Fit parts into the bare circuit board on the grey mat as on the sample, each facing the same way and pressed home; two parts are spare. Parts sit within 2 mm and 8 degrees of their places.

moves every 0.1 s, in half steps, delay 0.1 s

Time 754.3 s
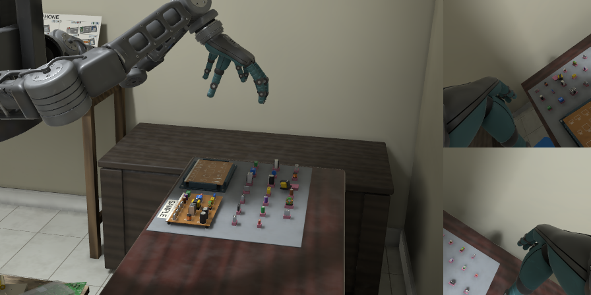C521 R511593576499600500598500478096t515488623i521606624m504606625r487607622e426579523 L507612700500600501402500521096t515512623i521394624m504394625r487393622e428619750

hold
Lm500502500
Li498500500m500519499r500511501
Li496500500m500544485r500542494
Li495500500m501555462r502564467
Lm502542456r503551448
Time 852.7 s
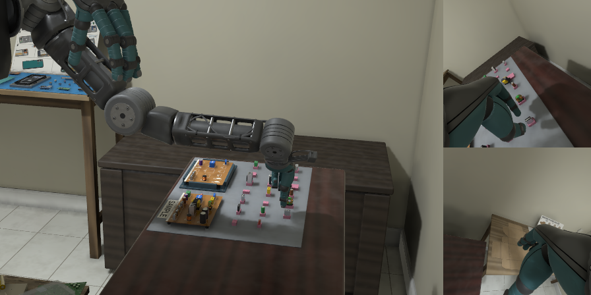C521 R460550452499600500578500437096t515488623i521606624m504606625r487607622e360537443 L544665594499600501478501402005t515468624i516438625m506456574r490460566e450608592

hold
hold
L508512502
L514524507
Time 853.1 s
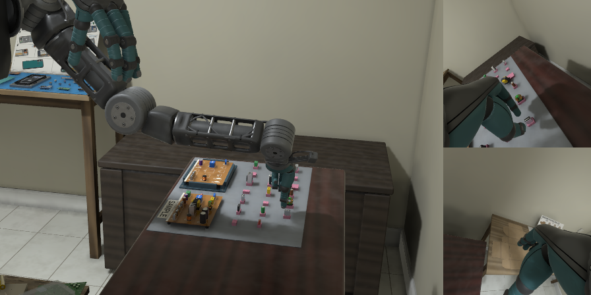C521 R460551452499600500578500437096t515488623i521606624m504606625r487607622e360537443 L544666594500600501478501402005t515468624i516438625m506456574r490460566e450607591

L513526506
L504522502t500497500i500504500
L500516500
L500510500t500497500i500504500
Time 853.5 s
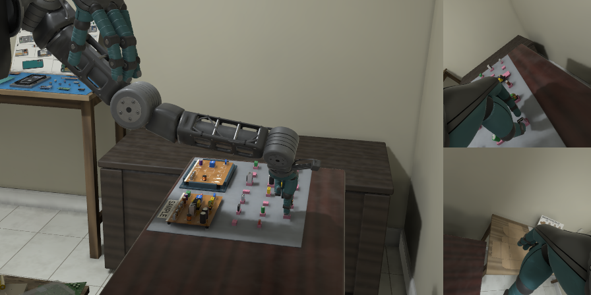C521 R460551452499600500578500437096t515488623i521606624m504606625r487607622e360537443 L546671595499600501478501402002t515466624i516441626m506456574r490460566e454604591

L501504502t500497500i500504500
Lt500497500i500504500
Lt500497500i501505500
Lt500499500i500502499
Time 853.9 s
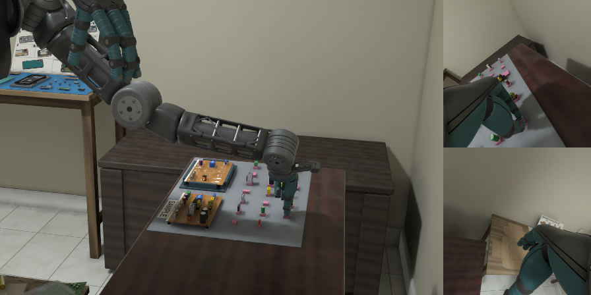C521 R460551452499600500578500437096t515488623i521606624m504606625r487607622e360537443 L546672595500600501478501402000t515464624i516444626m506456574r490460566e454604591

L499500498t501495498i501506497m500500499r500500498
L499490498t501492497i501508496m500500497r500500497
L498478501i501508497
L490474514500508500500m500500497r500500497
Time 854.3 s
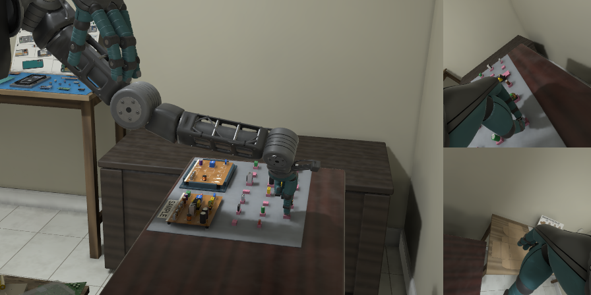C521 R460551452499600500578500437096t515488623i521606624m504606625r487607622e360537443 L546670595500600501478501402000t515463624i516445625m506456572r490460564e453604591

L475476528502518499500m500500497r500500497
L455486548502530499500m500500497
L444492563502540499500m500500497r500500497
L433498577503548498500
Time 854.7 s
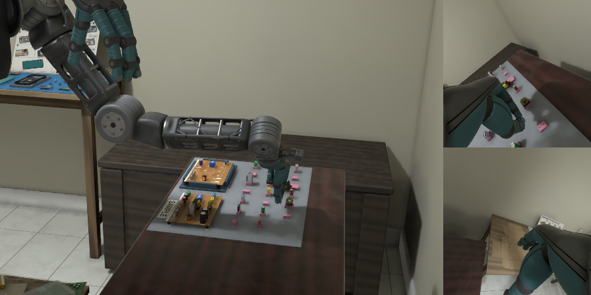C521 R460551452499600500578500437096t515488623i521606624m504606625r487607622e360537443 L540666603500600502462502408000t515463624i516445625m506456569r490460561e443615598

L426498587503556498500m500500497r500499497
L418498594503560498500e377536622
L417498595502560496500e375512630
L417500595502560496500m500500497r500499498e374490628
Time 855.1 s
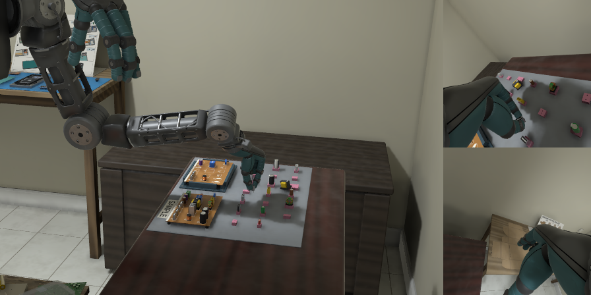C521 R460551452499600500578501437096t515488623i521606624m504606625r487607622e360537443 L523666622503600503427504431000t515463624i516445625m507456566r490459558e418627620

L417500595502562496500e377468626
L417500595502562496500e383444625
L415500596502560496500e392420623
L418502594502558496500e407398621
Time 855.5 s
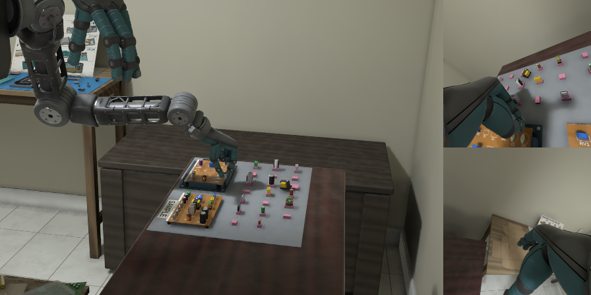C521 R460550452499600500578501437096t515488623i521606624m504606625r487607622e360537443 L505665642507600503405508471000t515463624i516445625m507456563r490458556e392620647

L421506588499556496500e427386608
L434508574498548497500e448404575
L454510554499532498500e470440539
L475512531499518498500e486470519
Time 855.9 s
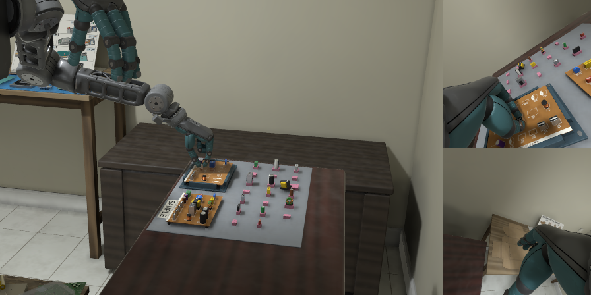C521 R460551452499600500578501437096t515488623i521606624m504606625r487607622e360537443 L490666660510599501401510509000t515463624i516445625m507456563r490458556e375599669

L490508514e496488508
L496502505498502501500e498498501
hold
hold
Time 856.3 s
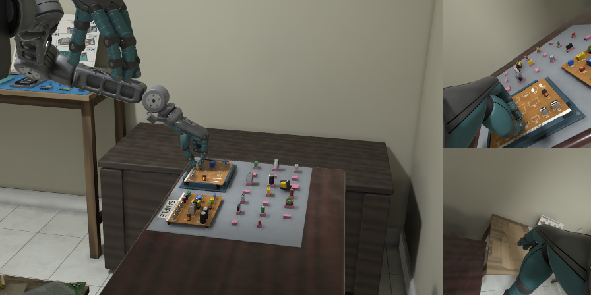C521 R460551452499600500578500437096t515488623i521606624m504606625r487607622e360537443 L488667663511599499402511514000t515463624i516445625m507456563r490458556e373594672

L501504497503500505500e504510495
L502508496504500507500e508518490
L502506496503500505500e504518488
L500506500e500516486
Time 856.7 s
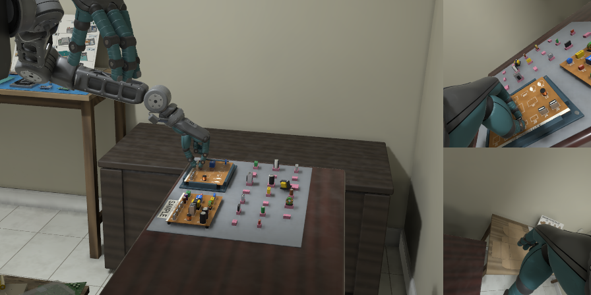C521 R460551452499600500578500437096t515488623i521606624m504606625r487607622e360537443 L488668662508600501401508515000t515463624i516445625m507456563r490458556e374596671

L498506501e499512491
L498506501e499506496
Le502502499
hold
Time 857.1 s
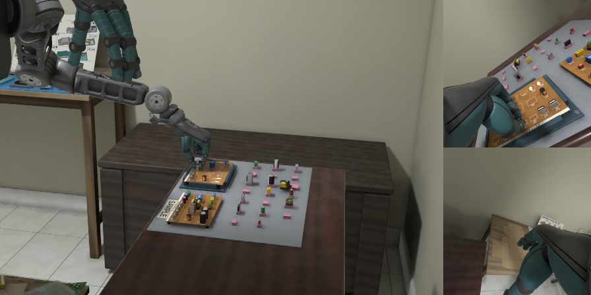C521 R460551452499600500578500437096t515488623i521606624m504606625r487607622e360537443 L488669662507600501401507515000t515463624i516445625m507456563r490458556e374599669

hold
L498500501
L498496501
L498496501502502496500
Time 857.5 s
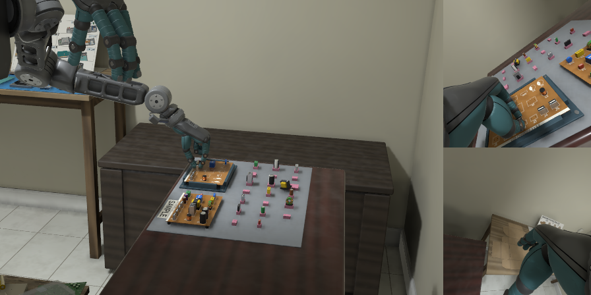C521 R460551452499600500578500437096t515488623i521606624m504606625r487607622e360537443 L488668662507600501401507515000t515463624i516445625m507456563r490458556e374599669

L498498501506502494500
L497504499504500495500
L501506497
L502506499
